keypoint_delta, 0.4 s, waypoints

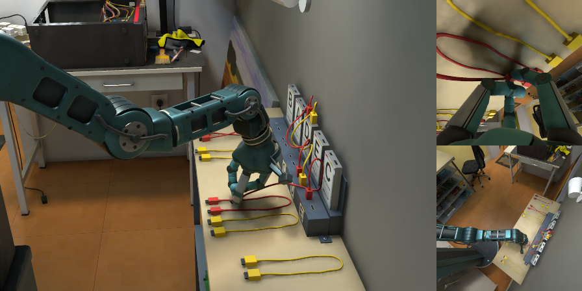R 48 668 989, -27 96 7, -95 -25 -16, 15, tips 0 22 124, 11 6 150, -11 7 150. Base. Camera 688, 0 48 88, 100 0 0

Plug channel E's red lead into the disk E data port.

R443353480603490500610519504t500500499i479488485m521488485 B500500500
